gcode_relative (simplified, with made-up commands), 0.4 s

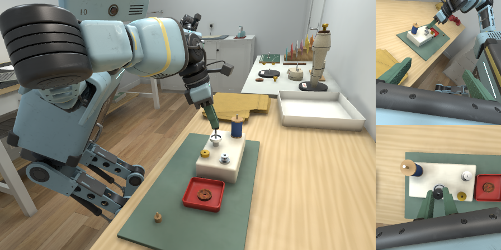R 489 -305 141, 33 -4 -94, -13 -99 0, 20. L 446 102 281, -11 -89 -44, -96 -2 29, 110. Camera 397 -863 420, 2 89 -45, 100 -6 -6

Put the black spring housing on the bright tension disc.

T1 G91 G1 X0.8 Y-0.2 Z-9.5 A0.0 B0.0 C0.0 S0.0
